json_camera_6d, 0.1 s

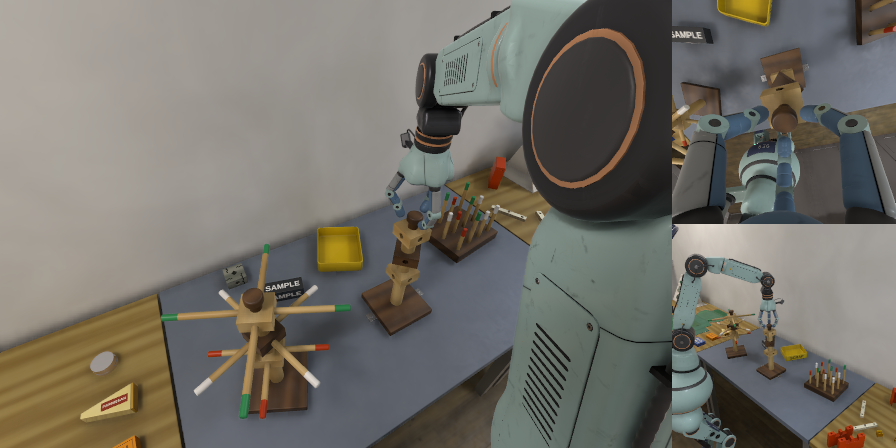R 159 -21 626, 0 74 67, 97 17 -19, 42, tips 0 -29 147, 26 15 146, -25 15 147. Base. Head -29 42. Camera 730, 0 -74 -67
{"arm": {"position": [0.159, -0.021, 0.626], "rotation": [0.256, -0.650, 0.716, 0.967, 0.172, -0.189], "gripper": 0.042, "thumb": [0.000, -0.029, 0.147], "index": [0.026, 0.015, 0.146], "middle": [-0.025, 0.015, 0.147]}, "base": [0.000, 0.000, 0.000], "head": [-0.499, 0.738]}

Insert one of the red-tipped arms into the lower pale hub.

{"arm": {"position": [0.163, -0.040, 0.613], "rotation": [0.255, -0.668, 0.699, 0.967, 0.167, -0.193], "gripper": 0.042, "thumb": [0.000, -0.029, 0.147], "index": [0.026, 0.015, 0.146], "middle": [-0.025, 0.015, 0.147]}, "base": [0.000, 0.000, 0.000], "head": [-0.496, 0.738]}
